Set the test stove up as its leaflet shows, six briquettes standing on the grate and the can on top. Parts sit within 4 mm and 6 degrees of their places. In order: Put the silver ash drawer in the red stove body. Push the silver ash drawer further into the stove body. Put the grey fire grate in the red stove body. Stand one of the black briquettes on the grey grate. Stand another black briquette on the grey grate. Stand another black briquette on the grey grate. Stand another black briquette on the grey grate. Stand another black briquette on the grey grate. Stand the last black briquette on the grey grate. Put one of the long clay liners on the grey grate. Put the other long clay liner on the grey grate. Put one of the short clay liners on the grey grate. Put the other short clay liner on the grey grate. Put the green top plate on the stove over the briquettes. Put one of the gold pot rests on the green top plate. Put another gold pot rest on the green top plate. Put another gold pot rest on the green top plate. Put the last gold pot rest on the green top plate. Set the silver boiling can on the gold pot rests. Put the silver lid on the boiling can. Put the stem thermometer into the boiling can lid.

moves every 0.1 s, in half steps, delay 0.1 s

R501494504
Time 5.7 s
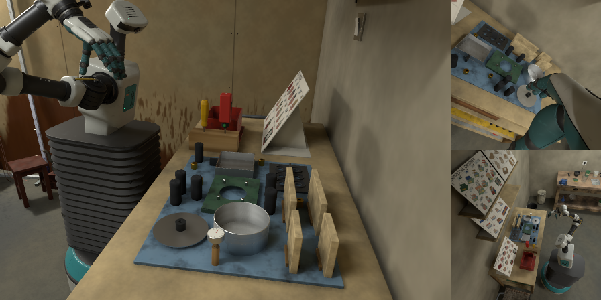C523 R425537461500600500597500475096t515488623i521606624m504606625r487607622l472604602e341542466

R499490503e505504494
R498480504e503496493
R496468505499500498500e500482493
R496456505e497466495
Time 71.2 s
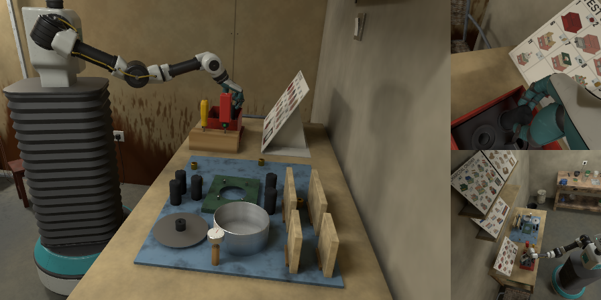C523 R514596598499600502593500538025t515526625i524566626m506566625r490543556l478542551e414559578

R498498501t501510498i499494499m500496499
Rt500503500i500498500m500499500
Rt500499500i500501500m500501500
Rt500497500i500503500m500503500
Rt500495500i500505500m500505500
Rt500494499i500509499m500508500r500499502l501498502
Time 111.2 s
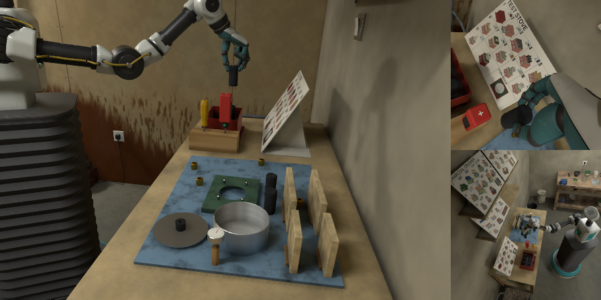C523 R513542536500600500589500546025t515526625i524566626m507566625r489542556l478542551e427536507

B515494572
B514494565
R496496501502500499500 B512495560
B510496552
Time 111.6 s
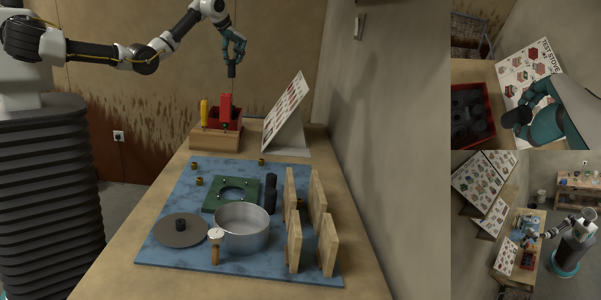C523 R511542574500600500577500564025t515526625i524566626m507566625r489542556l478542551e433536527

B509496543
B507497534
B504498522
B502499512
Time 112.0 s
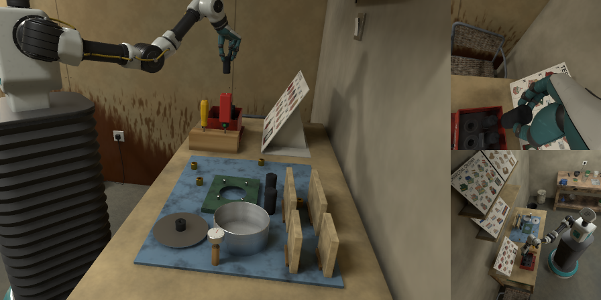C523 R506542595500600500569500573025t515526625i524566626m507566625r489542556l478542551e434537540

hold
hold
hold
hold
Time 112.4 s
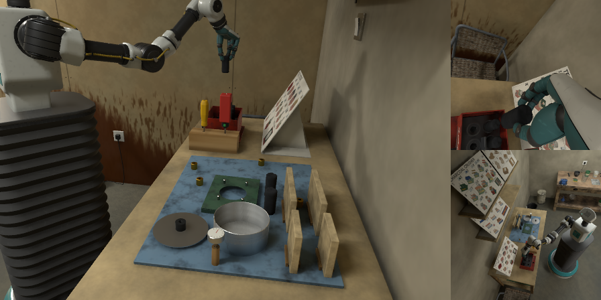C523 R505542597500600500568500573025t515526625i524566626m507566625r489542556l478542551e434537542

hold
R487518506501496502500
R478542510502490503500
R477572513502490503500
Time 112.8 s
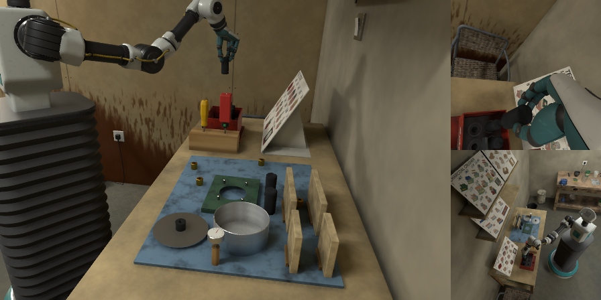C523 R504545598499600501566500575025t515526625i524566626m507566625r489542556l478542551e434538542

R482590510501492502500
R486604507501494502500
R491606504
R494596502500498500500
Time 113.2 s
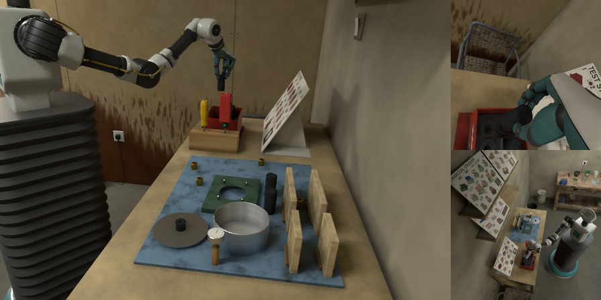C523 R501565600497600502562500578025t515526625i524566626m507566625r489542556l478542551e430551540

R496582501
R497558499
R496540498
R497516499t502514497i499491498r500501500
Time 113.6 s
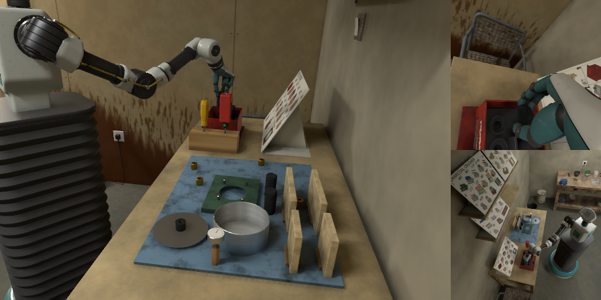C523 R501581600497600501562501579025t515526625i524566626m507566625r489542556l478542551e427560538

R497504499
hold
R497496499
R497498499
R497508499
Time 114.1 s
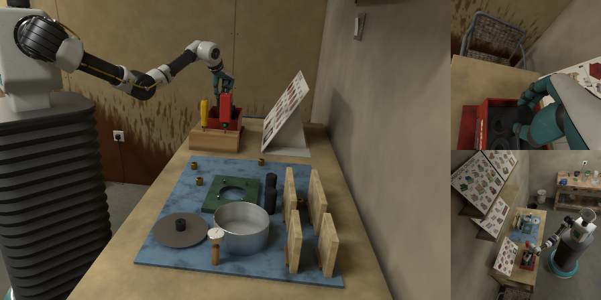C523 R501583600497600501562501579025t515526625i525566626m507566625r490543556l478542551e426561537

R497518499
R497524499501500502500
R497524499
R498528501
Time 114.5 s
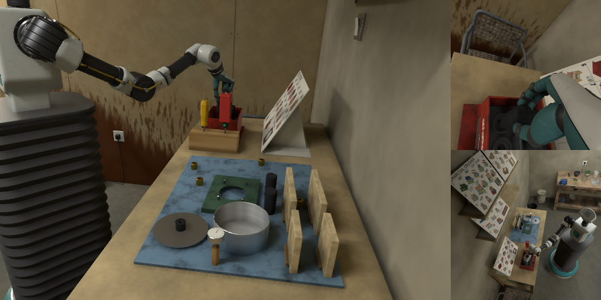C523 R501587600497600502562501579025t515526625i525566626m507566625r490543556l478542551e426562536

R498530501
R497524499
R497514499
R496508501
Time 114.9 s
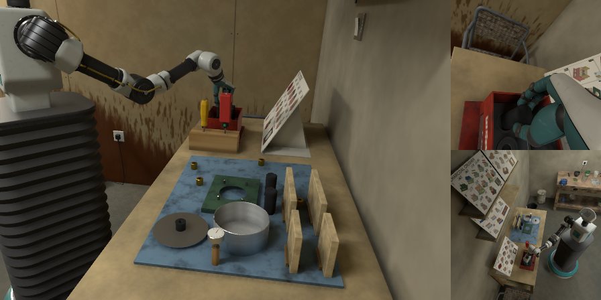C523 R501594600496600502562501579025t515526625i525566626m507566625r490543556l478542551e425564535

R496506501
hold
hold
hold
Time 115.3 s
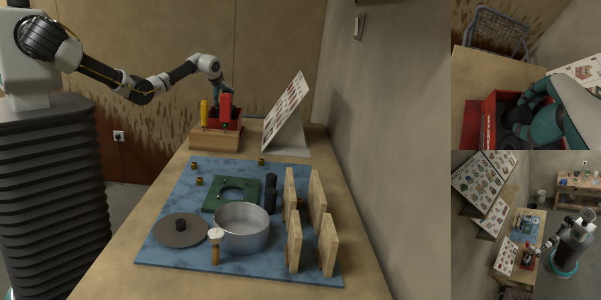C523 R501596600497600502562501579025t515526625i525566626m507566625r490543556l478542551e425565535

hold
hold
R497498499
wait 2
Rt501507499i499496499m500498500
Rt499500500i500499500m500499500
Rt500498500i500502500m500502500
Rt500496500i500504500m500504500
Rt500493499i500510499m500509499r500499502l500499501
Rt500495499i499509499m500508500r501497504l501498505
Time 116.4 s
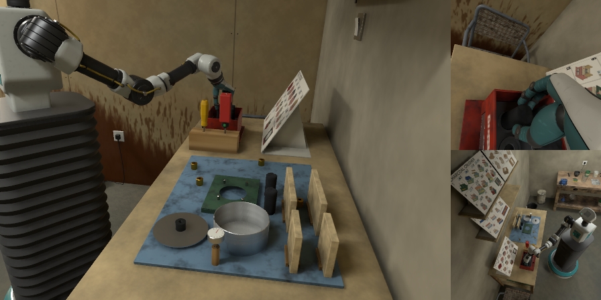C523 R501596600496600502562501579031t515523625i525569626m507569625r490543556l478542551e425565535

Ri499504499m500504500r500499505l500499504
R497496502t500501500i499500500r500499503l501498504
R497484502t500501500r500501504l500499504
R496462501i500499500l501499504
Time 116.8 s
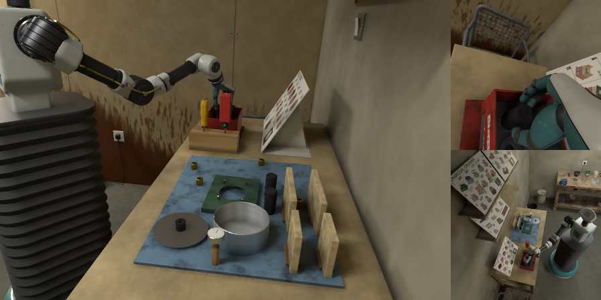C523 R501596600496600502562501579040t515519624i524575625m507574625r490541561l478540555e425565535

R503440493500504500500r500501503
R514428478500510500500r500500502
R531426460500518500500l500500501
R544430441500526500500r500499501
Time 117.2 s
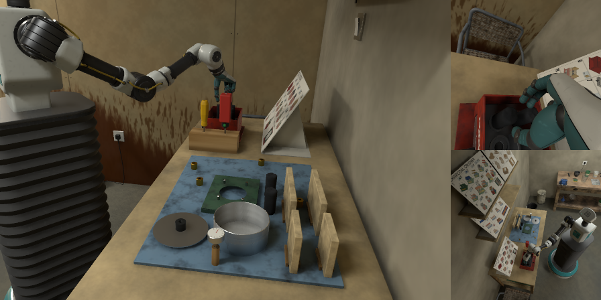C523 R503584597497600502565500576039t515520624i524574625m507574625r490542564l479539559e427562536

R555442428500532500500r500499501
R558452422499536498500
R557462420497538499500r500499501
R555466418498538501500
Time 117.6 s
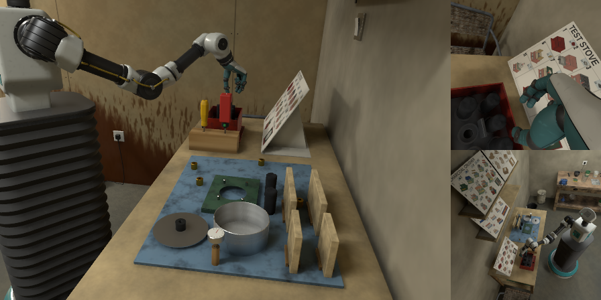C523 R516573581498600503582500557039t515520624i524574625m507574625r490541565l479539559e434559531

R553472418498536501500
R552476416499536498500
R547480417499536498500
R544482416497538499500
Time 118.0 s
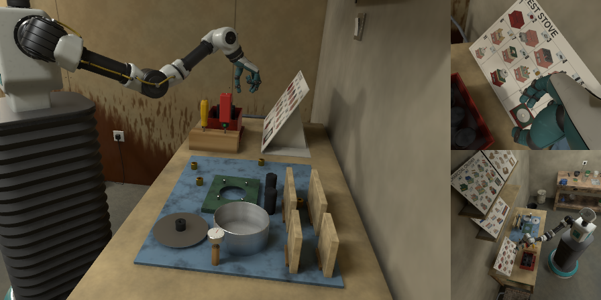C523 R528568563498600503594501533039t515520624i524574625m507574625r490540566l479539559e441556524

R542486416497538499500
R538490414497538499500
R534494411499536498500
R529494412499536498500
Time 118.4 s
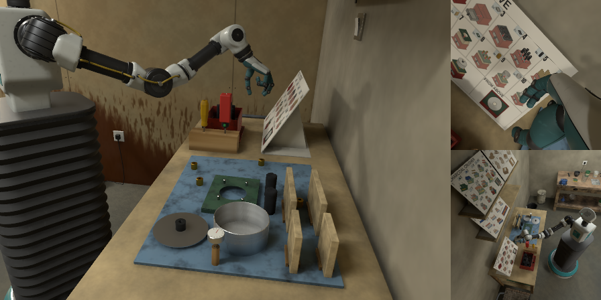C523 R537566545498600502600502506039t515520624i524574625m507574625r490540566l479539559e446554517

R525498410498538501500
R523500409498538501500
R517502408499536498500
R513506406499536498500
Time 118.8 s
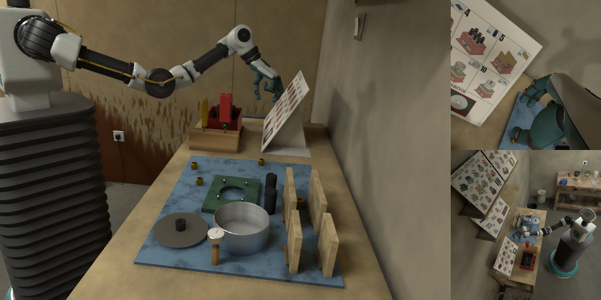C523 R543567526499600502598502479039t515520624i524574625m507574625r490540566l479539559e450553510

R509508407497536499500
R506510406497538499500
R502514404498538501500
R498518402500538500500
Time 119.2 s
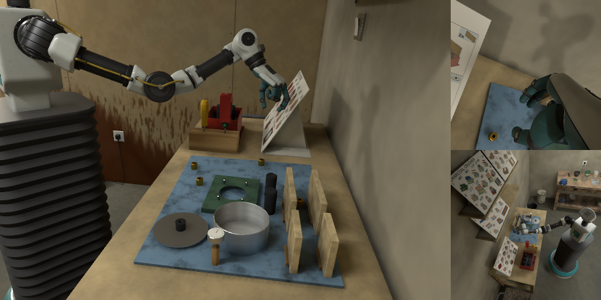C523 R546569506500600502588501453039t515520624i524574625m507574625r490540566l479539559e452554501

R495520401499536498500
R491524402497536499500
R488528401498538501500
R486534403498536501500
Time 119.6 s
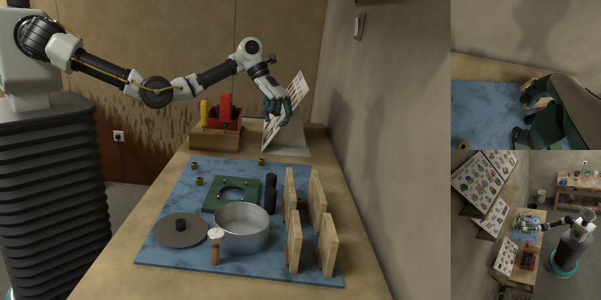C523 R545575484500600501572501431039t515520624i524574625m507574625r490540566l479539559e452556490

R485540401498536501500
R486544405499534498500
R484550414499532498500
R485556425498528501500
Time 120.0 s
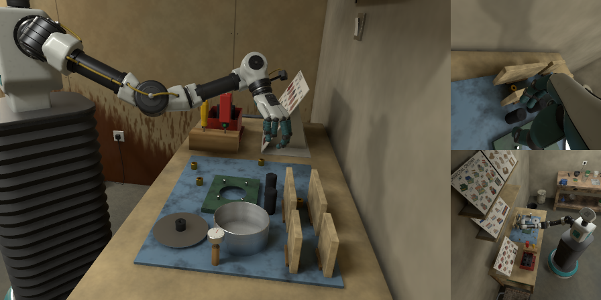C523 R543585464500600501552500414039t515520624i524574625m507574625r490540566l479539559e452558479

R489552445498520501500
R491544465499512498500
R491530484499506498500
R494512495
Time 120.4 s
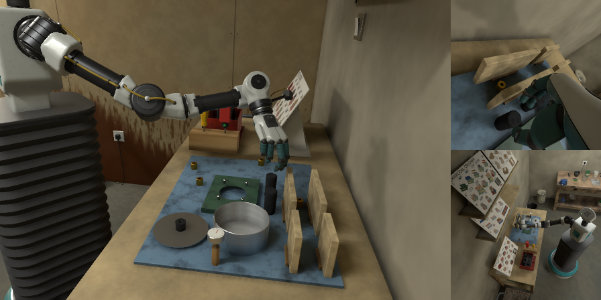C523 R541596453500600500540500408039t515520624i524574625m507574625r490540566l479539559e450559474

hold
R496496501500500500500
R496496501
hold
R496500501500504500500t500498500i500502500m500502500
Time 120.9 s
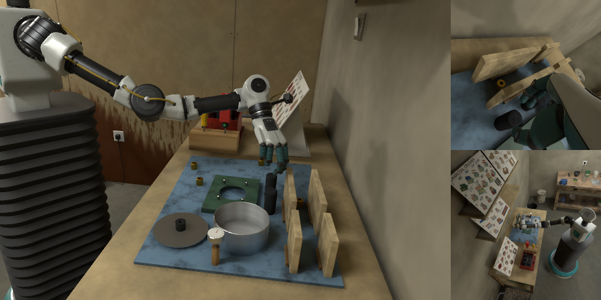C523 R541597453500600500539500408039t515520624i524574625m507574625r490540566l479539559e450560474

R496508501500508500500
R494518502500510500500t500498500
R494528502500508500500
R494532499499506498500
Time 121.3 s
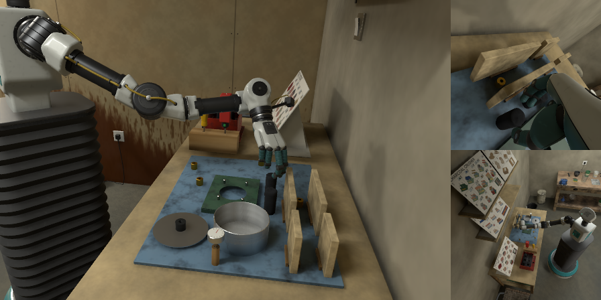C523 R541601453500600500534500406043t515518624i524576625m507576625r490540566l479539559e451559476

R494526499
R496514501
R496504501
hold
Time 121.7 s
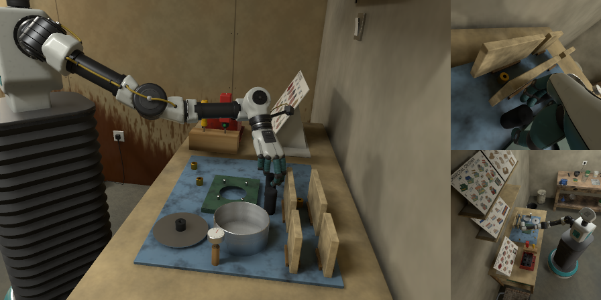C523 R541606453500600500533500405043t515518624i524576625m507576625r490540566l479539559e450560478

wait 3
R494494499
R494492499
hold
hold
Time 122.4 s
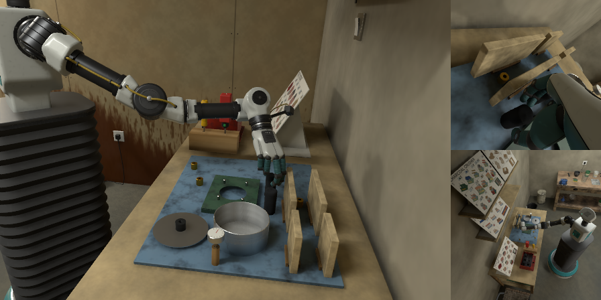C523 R541606453500600500533500406043t515518624i524576625m507576625r490540566l479539559e450560478

hold
Rt500505500i500495500m500495500
hold
Rt500505500
Rt500504500i500495500m500495500
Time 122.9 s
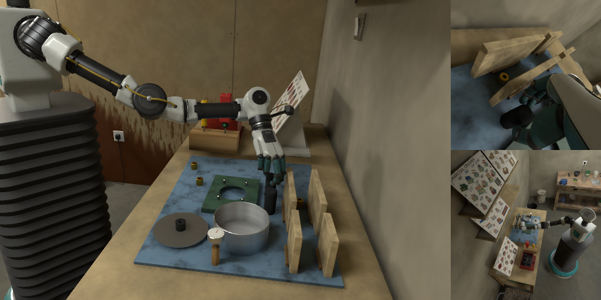C523 R541606453500600500533500405035t515522624i524572625m507572625r490540566l479539559e450560478

Rt500503500m500495500
Rt500503500i500495500
Rt500504500i500495500m500495500
Rt500499500i500495500m499500500
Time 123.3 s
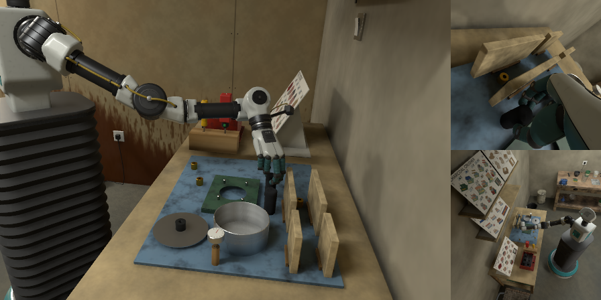C523 R541606453500600500533500405028t515524624i524567625m507567625r490540566l479539559e450560478

Rt500503499i499499499m500499499
Rt501508498i499498499m500498499r500500498l500500498
Rt501512498i499498499m500496499r500500497l501500497
Rt501508498m500497499
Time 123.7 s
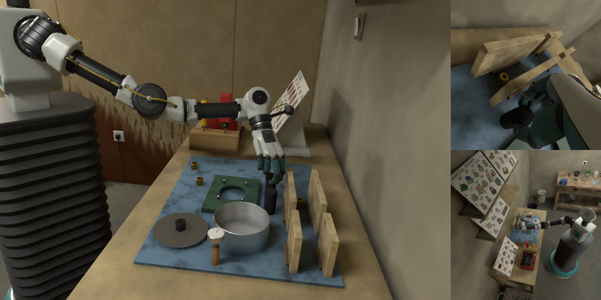C523 R541606453500600500533500405026t515525624i524567625m507567625r490540565l479539558e450560478

Rt500507499i499496499m500496499r500500497l501501497
Rr500500497
R496486501l500500498
R496468501t501508498i500496499r500500497l500500498
R495446503500498500500l500500498
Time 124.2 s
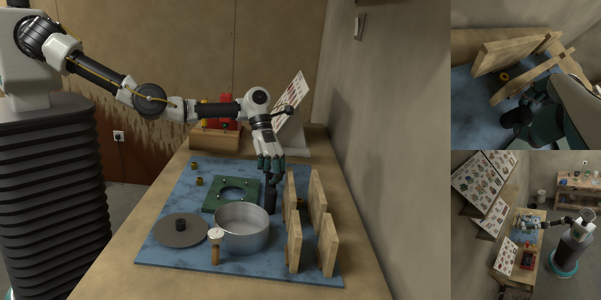C523 R541606453500600500533500406026t515525624i523567625m507566625r490540561l479540555e450560478

R497428509500496500500r500501497l500501498
R499416527500492500500l500501498
R502410549500484500500t500508498m499495498
R504414570500476500500t500509498i499495499r499501498l500501499
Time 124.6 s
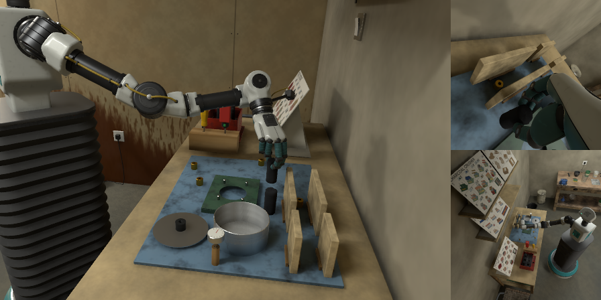C523 R541593455500600500536500407025t515526624i524567625m507566625r490541558l479540552e451558477

R507424580500472500500l500501499
R507432588500470500500
R507438592501470502500r500502499
R504444594500468500500t501510498
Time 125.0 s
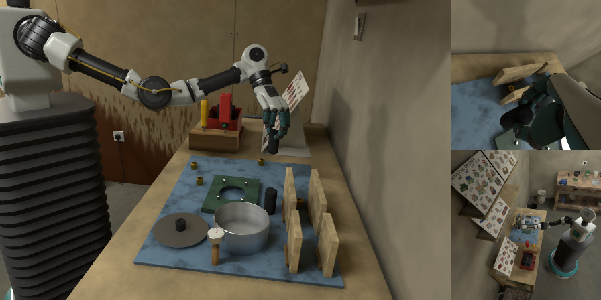C523 R543577472500600500553500415025t515526624i524566625m506566625r490541556l478542551e453555484

R502448598502466499500
R500454599502466499500
R497456602500464500500
R491464601500464500500
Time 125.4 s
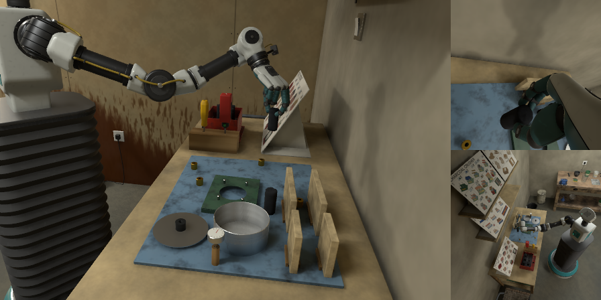C523 R545566493500600500572500431025t515526624i524566625m506566625r490543556l478542551e454551496

R487468601502464499500
R484470601502462499500
R479474600500462500500
R472478597500464500500
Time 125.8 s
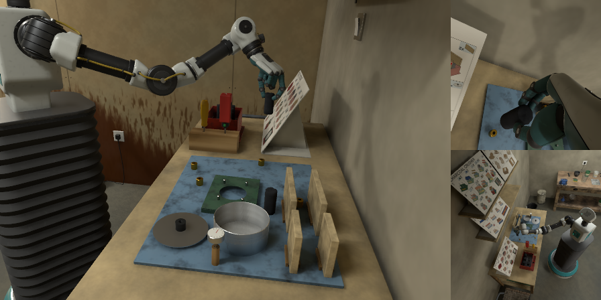C523 R543560514500600500588500453025t515526624i524566625m506566625r490543556l478542551e452549507

R468480595502464499500
R462486594502462499500
R459490592500462500500
R451494592500462500500
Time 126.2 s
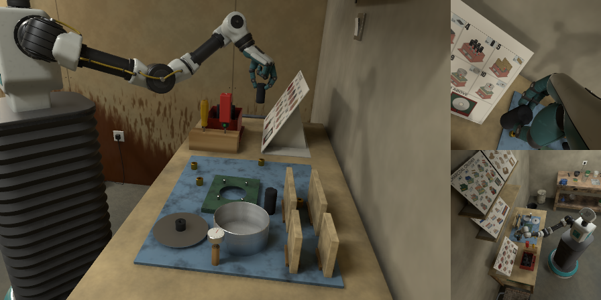C523 R537557535500600500598500478025t515526624i524566625m506566625r490543556l478542551e448550516

R447496589500464500500
R442502588501464502500
R438508586501462502500
R436512583502462499500
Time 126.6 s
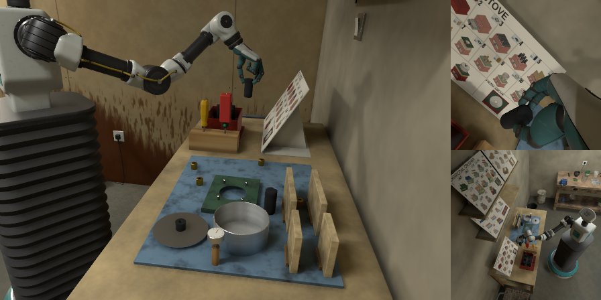C523 R526557554500600500600500506025t515526624i524566625m506566625r490543556l478542551e442553525

R431516584502464499500
R430522582500464500500
R431528579500466500500
R433540572501468502500
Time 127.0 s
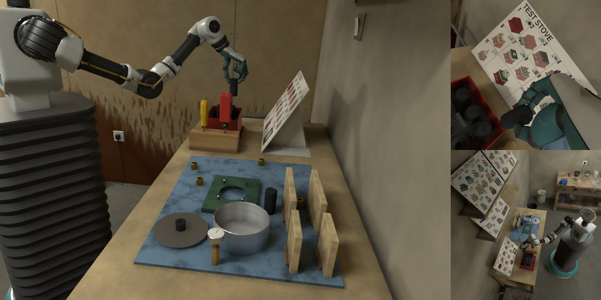C523 R512561572500600500595500533025t515526624i524566625m506566625r490543556l478542551e433559532

R436552566501470502500
R450560551500476500500
R468566531500486500500
R485560513500494500500
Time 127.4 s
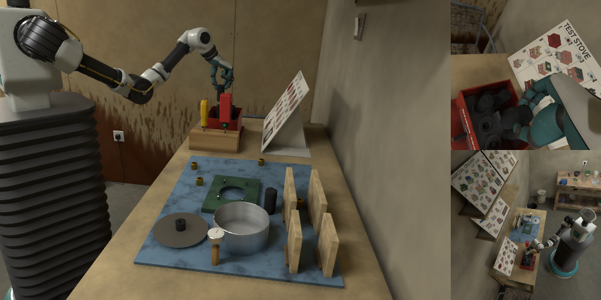C523 R500572586500600500586500552025t515526624i524566625m506566625r490543556l478542551e423565537

R495546503
R497526499
hold
R497498499502500499500
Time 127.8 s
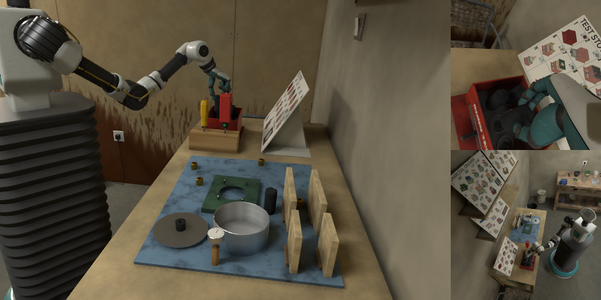C523 R499583587500600500584500554025t515526624i524566625m506566625r490543556l478542551e419570535

hold
hold
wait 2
R498498501
Rt500510498
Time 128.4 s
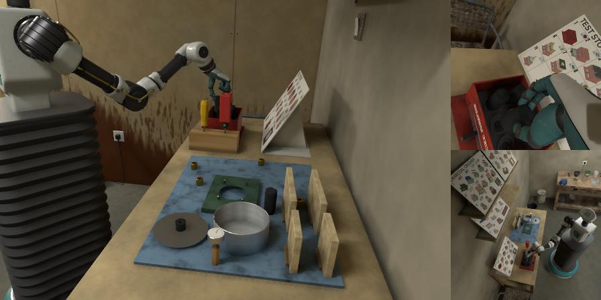C523 R499583587500600501584499554025t515526624i524566625m506566625r490543556l478542551e419571535

R497496499
hold
hold
R497506499500496500500
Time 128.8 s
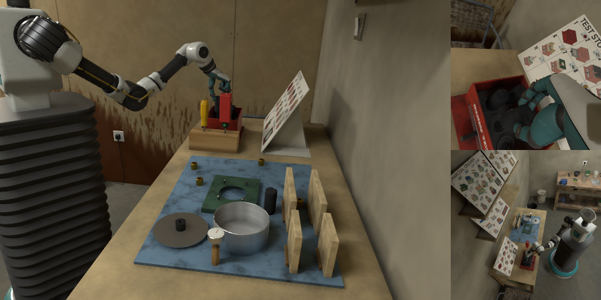C523 R499583587500600501584499554025t515526624i524566625m506566625r490543556l478542551e419571535

R499516498500492500500
R499522498501490502500
R499522498501490502500
R497528499
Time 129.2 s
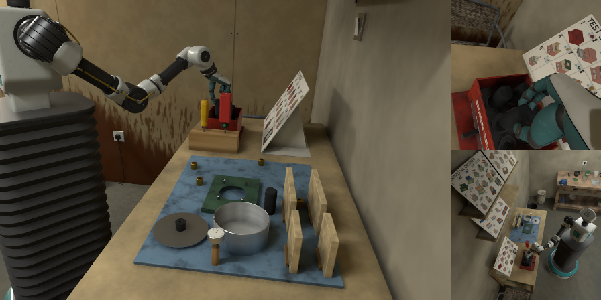C523 R499587587499600501581500559025t515526624i524566625m506566625r490543556l478542551e420572533

R497532499
R497528499
R498516501
R497510499
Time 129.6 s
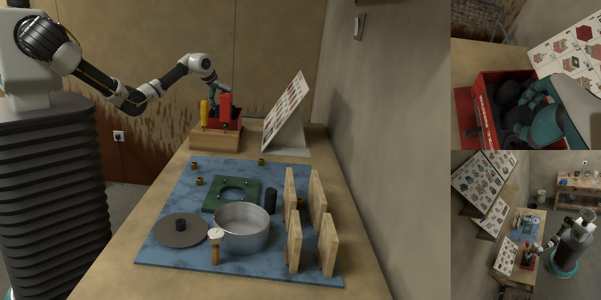C523 R499594587499600501580500560025t515526624i524566625m506566625r490543556l478542551e419574531

R497506499
R497502499
hold
hold
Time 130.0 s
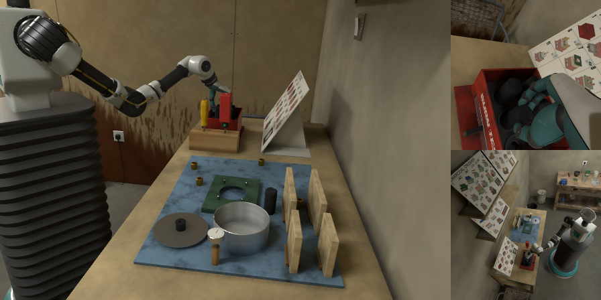C523 R499595587499600501580500560025t515526624i524566625m506566625r490543556l478542551e418575531

Rt500507499i499496499m500496499
Rt500502500i500499500m500499500
Rt500499500i500501500m500501500
Rt500497500i500503500m500503500
Rt500495500i500505500m500505500
